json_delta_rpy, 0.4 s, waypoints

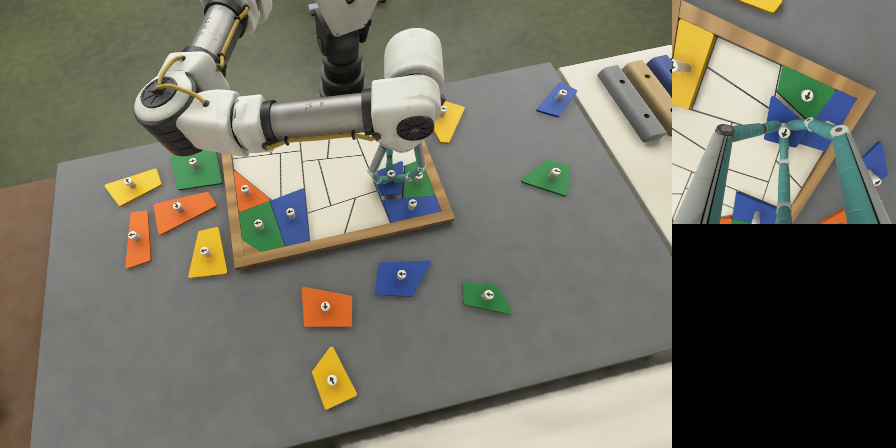R 504 -114 44, 0 0 -100, 95 -31 -1, 10, tips 0 -11 199, 10 6 199, -9 6 199. Base. Camera 814 -352 700, -36 12 -92, 41 91 -4

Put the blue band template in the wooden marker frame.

{"arm": {"position": {"x": 1.9, "y": 1.5, "z": -4.8}, "rotation": {"roll": 0.3, "pitch": -0.9, "yaw": -2.0}, "grip": 0.00, "thumb": {"thumb_x": 0.0, "thumb_y": 4.8, "thumb_z": -1.0}, "index": {"index_x": -7.2, "index_y": -4.6, "index_z": -2.9}, "middle": {"middle_x": 6.4, "middle_y": -4.0, "middle_z": -2.1}}, "base": {"forward": 0.0, "left": 0.1, "turn_left": 0.0}}
